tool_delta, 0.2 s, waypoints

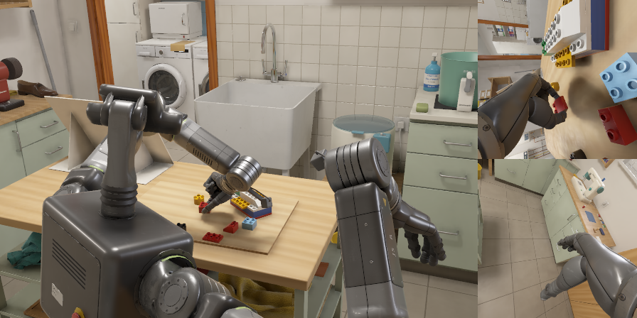R 236 455 688, 0 100 0, 87 0 49, 96, tips 15 -12 123, 21 106 124, 4 106 125, -13 107 122, -28 104 102. L -107 645 1285, -68 72 10, -15 0 -99, 15, tips 15 -26 124, 15 -67 125, 6 -44 63, -10 -42 56, -22 -41 51. Base. Camera 687, -1 36 93, 100 3 0

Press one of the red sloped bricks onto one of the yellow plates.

R500499500 L508501508500499500485t501485496i502515496m500500500r500500500l500500500 B500500500
